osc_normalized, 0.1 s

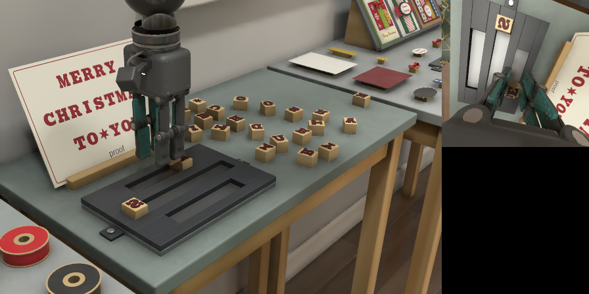R 597 268 825, 0 0 -100, 91 41 -1, 27. Camera -105 499 1195, 81 -38 -45, -41 -91 2

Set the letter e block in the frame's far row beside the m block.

[0.000, -0.001, -0.031, 0.000, 0.000, 0.000, 1.00]
